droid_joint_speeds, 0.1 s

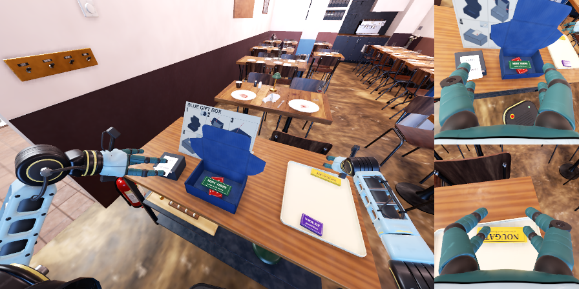R joints 35 34 -15 67 17 -55 117, 676 -465 90, 66 -28 -70, -39 -92 0, 60, tips 19 -38 131, 19 38 131, -19 38 131, -19 -38 131. L joints -18 40 40 143 -102 82 -86, 406 284 271, 67 -44 -60, -39 -89 22, 112, tips 19 66 131, 19 -66 131, -19 -66 131, -19 66 131. Torso joints 692. Base. Camera 136 15 620, 74 13 -66, 18 -98 0

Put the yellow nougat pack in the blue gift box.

[0.15, -0.10, -0.05, -0.38, -0.02, 0.22, -0.09, 0.46, 0.000, 0.000, 0.000, 0.000, 0.000, 0.000, 0.000, 0.000, 0.000, 0.000, 0.000, 0.000, 0.00, 0.00, 0.00, 0.00, 0.00, 0.00, 0.00, 0.00, 0.000, 0.000, 0.000, 0.000, 0.000, 0.000, 0.000, 0.000, 0.000, 0.000, 0.000, 0.000, 0.000, 0.000, 0.000, 0.00]
